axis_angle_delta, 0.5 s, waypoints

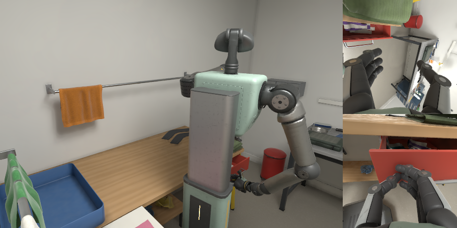R 301 45 695, 33 90 -29, 94 -30 14, 0, tips 0 -6 145, 23 0 143, 0 9 148, -23 4 146. L 434 40 1000, 69 -14 -71, 70 -14 70, 79, tips 0 49 145, 23 -48 147, 0 -48 147, -23 -48 147. Base. Camera -907 -389 1550, 76 58 -30, 61 -79 1

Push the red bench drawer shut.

right position: 0.6 5.2 0.0; rotation: -0.34 0.64 0.69 0.7; thumb: 0.0 0.2 -0.1; index: 0.0 0.2 0.3; middle: 0.0 -0.4 -0.1; ring: 0.0 0.0 0.0
left position: 0.0 0.1 0.0; gripper: 7.9; thumb: 0.0 0.0 0.0; index: 0.0 0.0 0.0; middle: 0.0 0.0 0.0; ring: 0.0 0.0 0.0
base: 0.0 0.0 0.0
